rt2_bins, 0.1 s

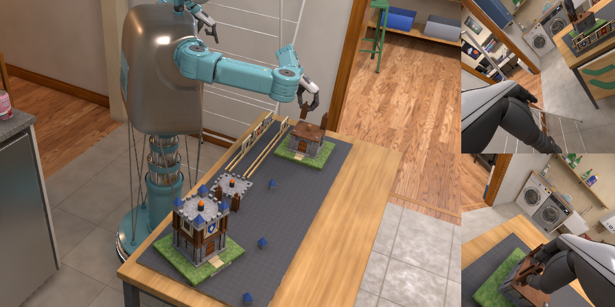R 521 -218 185, 0 1 -100, 71 -70 0, 16, tips 15 31 124, 24 62 126, 6 63 125. L 288 391 234, 0 0 -100, -92 39 0, 64, tips 15 8 124, 15 -100 126, 6 -43 74. Base. Camera -339 -1626 1059, 30 76 -57, 94 -32 7

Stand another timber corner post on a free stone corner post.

0 127 128 128 128 128 128 252 128 128 128 128 128 128 128 128 128 128 128 128 128 128 128 85 128 128 128 128 128 128 128 128 128 128 128 128
